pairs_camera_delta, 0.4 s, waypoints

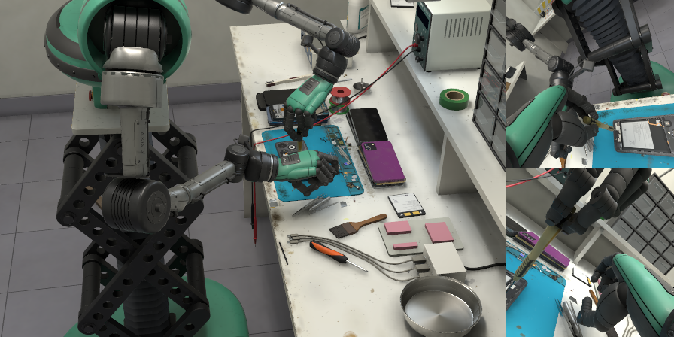R 162 36 1797, 62 59 52, 77 -57 -27, 16, tips 17 25 106, 17 68 107, 6 44 74, -10 41 66, -21 39 60. L 108 -80 1831, 4 83 56, 82 -35 46, 5, tips 14 -38 124, 24 -57 125, 6 -58 125, -10 -43 56, -22 -42 51. Base. Camera 1888, -1 -81 -58

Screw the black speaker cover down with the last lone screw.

R: position x=+0 y=+0 z=+0 thumb thumb_x=+0 thumb_y=-1 thumb_z=+1 index index_x=+0 index_y=+0 index_z=+0 middle middle_x=+0 middle_y=+0 middle_z=+0 ring ring_x=+0 ring_y=+0 ring_z=+0 little little_x=+0 little_y=+0 little_z=+0 | L: position x=+1 y=+0 z=+3 rotation rx=-0.5 ry=+15.1 rz=+10.4 grip=-5 thumb thumb_x=+1 thumb_y=-10 thumb_z=-3 index index_x=-1 index_y=+6 index_z=-2 middle middle_x=+0 middle_y=+4 middle_z=-2 ring ring_x=+0 ring_y=+0 ring_z=+0 little little_x=+1 little_y=+0 little_z=+1 | base forward=+0 left=+0 turn_left=+0.0
